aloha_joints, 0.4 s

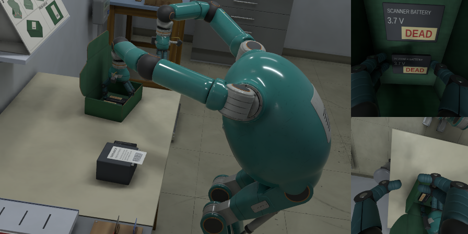R joints 129 79 -75 114 108 -94 -46, 473 -197 137, 2 0 -100, -37 93 0, 30, tips 0 -24 130, 12 23 131, -12 23 131. L joints 132 23 -93 54 -73 82 55, 605 -59 19, 0 0 -100, 100 -4 0, 90, tips 0 53 145, 12 -55 146, -12 -52 146. Torso joints 293. Base. Camera 16 1781 972, 16 -87 -46, -97 -23 11
[2.298, 0.401, -1.628, 0.935, -1.275, 1.426, 0.957, 0.71, 0.000, 0.053, 0.145, 0.012, -0.055, 0.146, -0.012, -0.052, 0.146, 2.260, 1.375, -1.311, 1.995, 1.883, -1.643, -0.806, 0.24, 0.000, -0.024, 0.130, 0.012, 0.023, 0.131, -0.012, 0.023, 0.131, 0.293, 0.000, 0.000, 0.000]

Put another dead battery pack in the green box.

[2.354, 0.427, -1.604, 0.958, -1.253, 1.478, 0.969, 0.69, 0.000, 0.053, 0.145, 0.012, -0.052, 0.146, -0.012, -0.052, 0.147, 2.260, 1.376, -1.311, 1.996, 1.884, -1.644, -0.805, 0.24, 0.000, -0.024, 0.130, 0.012, 0.023, 0.131, -0.012, 0.024, 0.132, 0.293, 0.000, 0.000, 0.000]
